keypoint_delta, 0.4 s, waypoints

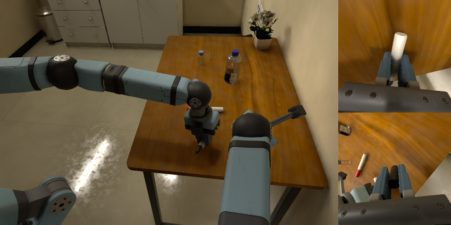R 204 489 419, 35 72 60, 53 37 -76, 17. L 82 601 503, 15 99 -8, 87 -17 -46, 17. Camera 642, -4 69 72, 100 5 0

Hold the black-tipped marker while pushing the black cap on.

R381517481515462520501453551 L494461548468490447494485425
